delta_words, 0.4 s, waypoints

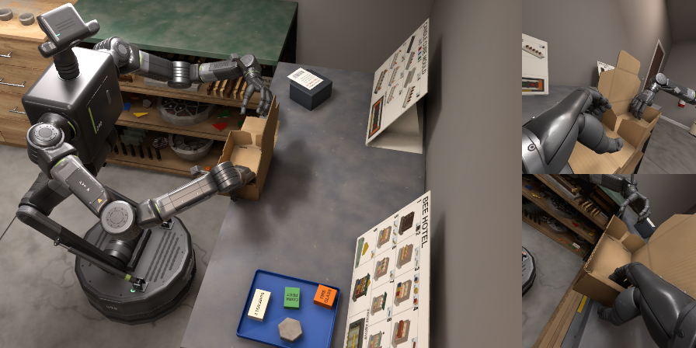R -97 1234 1019, 1 100 2, 30 -2 95, 41, tips 15 19 124, 21 74 125, 4 75 125, -12 75 122, -27 77 109. L -53 1161 1322, -31 42 -85, -75 44 50, 62, tips 15 -8 125, 21 -85 126, 4 -86 125, -12 -86 122, -27 -88 109. Base. Camera 1250, -1 75 66, 100 2 0

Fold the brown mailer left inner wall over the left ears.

R left 1 down 12 tipnear 1 tipleft 1 open 5t500500500i499511501m500501501r500500500l500500500 L down 17 away 25 tipaway 12 cw 9 tipright 21 close 9t500496500i500503500m500503500r500502500l500502500 B500500500
